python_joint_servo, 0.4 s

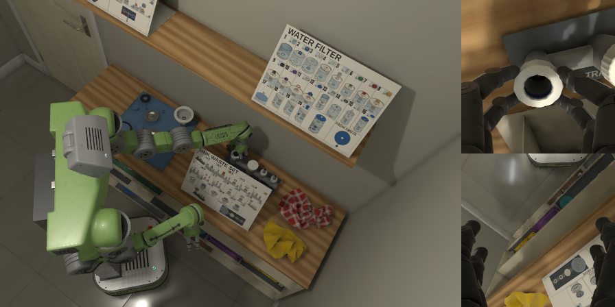R joints -11 -55 96 78 105 165 26, 363 -141 201, 0 0 -100, 0 100 0, 126, tips 18 -74 147, 18 74 147, -18 74 147, -18 -74 147. L joints 7 47 19 24 145 109 -102, 675 270 98, 0 0 -100, 51 -86 0, 40, tips 19 28 146, 18 -28 146, -18 -27 146, -18 27 146. Torso joints 773. Base. Camera 274 -549 1775, 19 43 -88, 97 -20 12
right.servo_j([-0.200, -0.960, 1.671, 1.361, 1.828, 2.878, 0.459])
right.gripper.move(0.126)
right.move_thumb(0.018, -0.074, 0.147)
right.move_index(0.018, 0.074, 0.147)
right.move_middle(-0.018, 0.074, 0.147)
right.move_ring(-0.018, -0.074, 0.147)
left.servo_j([0.122, 0.822, 0.324, 0.421, 2.534, 1.900, -1.774])
left.gripper.move(0.040)
left.move_thumb(0.019, 0.028, 0.146)
left.move_index(0.018, -0.028, 0.146)
left.move_middle(-0.018, -0.027, 0.146)
left.move_ring(-0.018, 0.027, 0.146)
torso.move(0.773)
base.move(0.000, 0.000, 0.000)

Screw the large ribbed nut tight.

left.servo_j([0.123, 0.837, 0.324, 0.394, 2.538, 1.890, -1.916])
left.gripper.move(0.025)
left.move_thumb(0.019, 0.008, 0.138)
left.move_index(0.018, 0.001, 0.135)
left.move_middle(-0.018, 0.003, 0.135)
left.move_ring(-0.018, -0.002, 0.135)
